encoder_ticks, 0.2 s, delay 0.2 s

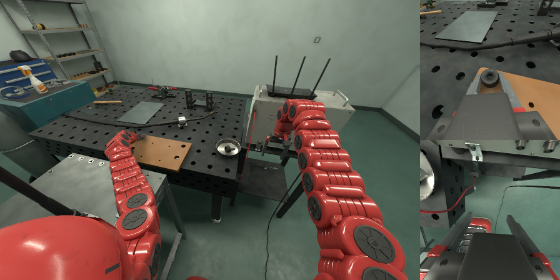R joints 19 35 -13 1 7 -36 9, 718 -158 107, 0 0 -100, 0 -100 0, 80. L joints 20 24 16 5 41 -16 -40, 746 651 42, 76 30 -57, 37 -93 0, 39. Torso joints 607. Camera 167 25 632, 73 19 -66, 25 -97 0
2261,2442,1901,2065,2122,1637,2145,80,2278,2322,2232,2106,2520,1864,1594,39,607

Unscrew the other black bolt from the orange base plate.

2262,2436,1899,2077,2114,1628,2149,80,2061,2375,2299,2028,2085,1954,2046,30,606
